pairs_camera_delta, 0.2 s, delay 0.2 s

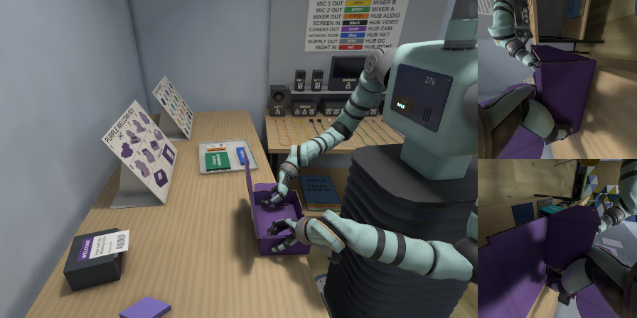R 92 145 914, -76 57 31, 3 51 -86, 5, tips 13 29 104, 18 46 106, 3 48 104. L 94 231 731, -68 64 35, 2 49 -87, 31, tips 14 -18 104, 17 -64 105, 3 -59 104. Base. Camera 590, -2 -88 -48

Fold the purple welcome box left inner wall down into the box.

R: position x=-3 y=+3 z=+1 rotation rx=-0.1 ry=-1.2 rz=+2.1 grip=+12 thumb thumb_x=+0 thumb_y=-7 thumb_z=+1 index index_x=-1 index_y=+7 index_z=+0 middle middle_x=+0 middle_y=+4 middle_z=+0 | L: position x=+0 y=+0 z=+0 grip=-1 thumb thumb_x=+0 thumb_y=-2 thumb_z=-1 index index_x=+0 index_y=-2 index_z=+0 middle middle_x=+0 middle_y=-1 middle_z=+0 | base forward=+0 left=+0 turn_left=+0.0
